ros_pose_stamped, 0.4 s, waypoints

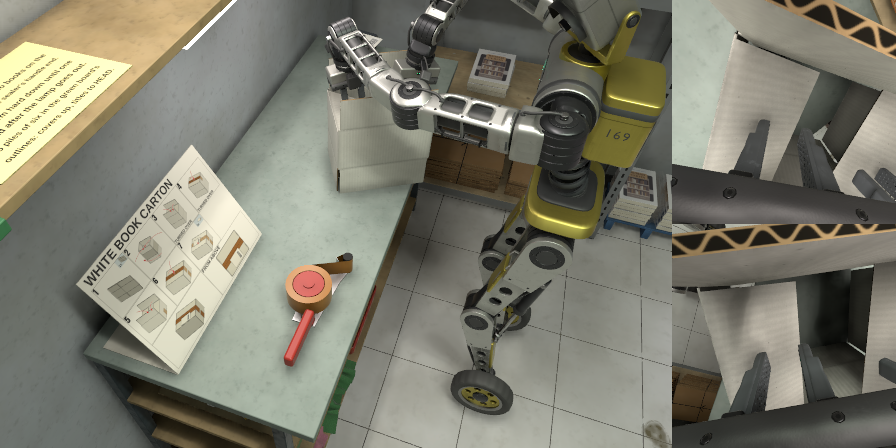R 416 -58 220, 12 10 -99, 77 62 16, 31. L 546 -11 219, -12 -10 -99, -76 -63 16, 31. Base. Camera 128 1109 1082, 26 -61 -75, -92 -39 0
right_pose: {position: {x: 0.4160, y: -0.0577, z: 0.2199}, orientation: {x: 0.429, y: 0.900, z: 0.072, w: 0.034}}
right_gripper: {position: 0.0306}
left_pose: {position: {x: 0.5456, y: -0.0107, z: 0.2191}, orientation: {x: 0.901, y: -0.426, z: -0.034, w: 0.072}}
left_gripper: {position: 0.0308}
base: {forward: 0.0000, left: 0.0000, turn_left: 0.000}

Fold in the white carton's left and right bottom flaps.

right_pose: {position: {x: 0.3940, y: -0.0766, z: 0.1840}, orientation: {x: 0.428, y: 0.903, z: -0.038, w: -0.018}}
right_gripper: {position: 0.0181}
left_pose: {position: {x: 0.5673, y: 0.0081, z: 0.1831}, orientation: {x: 0.903, y: -0.428, z: 0.017, w: -0.037}}
left_gripper: {position: 0.0184}
